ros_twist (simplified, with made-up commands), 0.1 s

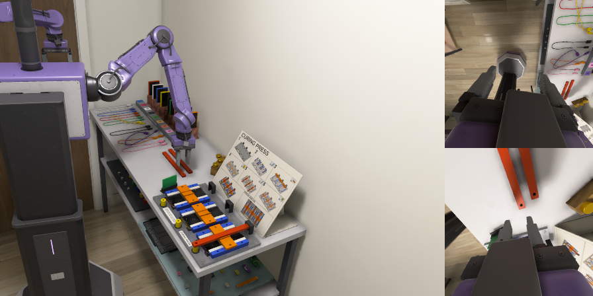R 57 -541 78, -1 0 -100, 7 -100 0, 33. L 515 -45 374, 0 0 -100, 0 -100 0, 94. Base. Camera -1299 -196 923, 82 -32 -48, -32 -94 9

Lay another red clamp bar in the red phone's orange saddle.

right_twist: {linear: {x: 0.041, y: -0.002, z: -0.100}, angular: {x: 0.02, y: 0.02, z: 0.11}}
right_gripper: {position: 0.033}
left_twist: {linear: {x: 0.000, y: 0.000, z: 0.000}, angular: {x: 0.00, y: 0.00, z: 0.00}}
left_gripper: {position: 0.094}
cmd_vel: {linear: {x: 0.000, y: 0.000}, angular: {z: 0.00}}
